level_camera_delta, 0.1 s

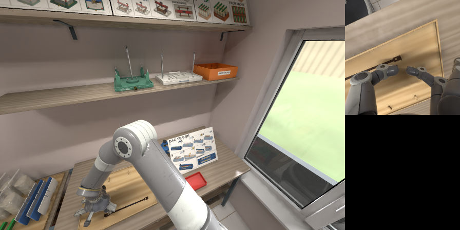R -402 821 272, -13 99 1, -99 -13 3, 16, tips 0 -21 158, 30 125 157, 0 18 160, -30 125 157. Base. Camera 885, 0 53 85, 100 0 0

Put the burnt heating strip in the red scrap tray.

R486503493499471500500t500500500i500500500m500500500r500500500 B500500500
